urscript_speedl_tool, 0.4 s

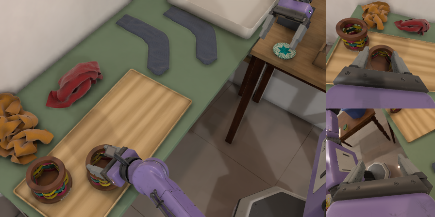R 383 705 768, -42 65 -64, -68 25 69, 94. L -145 874 433, -70 54 47, 56 0 83, 64. Camera 1796, 3 82 58, 100 -4 0

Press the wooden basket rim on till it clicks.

speedl(in_tool([0.000, 0.000, 0.000, 0.00, 0.00, 0.00]), a=5) # right
rq_move(0) # right
speedl(in_tool([-0.024, -0.053, 0.022, -0.01, 0.01, 0.00]), a=5) # left
rq_move(164) # left
